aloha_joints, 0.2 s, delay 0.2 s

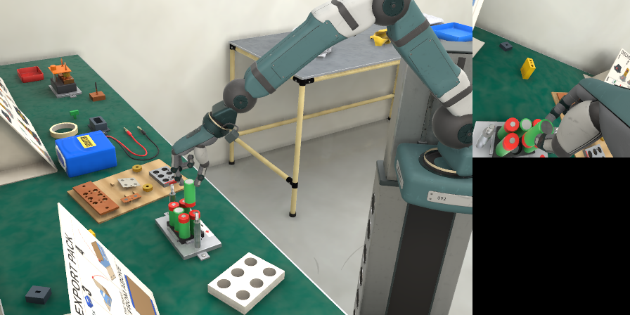R joints 80 31 100 11 8, 188 -603 152, 9 0 -100, 6 -100 0, 11, tips 15 29 124, 15 64 125, 7 45 62. Torso joints 657. Base. Camera 1190 -342 776, -87 -13 -48, -15 99 1
[1.393, 0.540, 1.747, 0.201, 0.146, 0.11, 0.015, 0.029, 0.124, 0.015, 0.064, 0.125, 0.007, 0.045, 0.062, 0.657, 0.000, 0.000, 0.000]

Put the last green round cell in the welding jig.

[1.399, 0.577, 1.801, 0.068, 0.184, 0.00, 0.016, 0.041, 0.121, 0.017, 0.051, 0.121, 0.007, 0.045, 0.063, 0.657, 0.000, 0.000, 0.001]
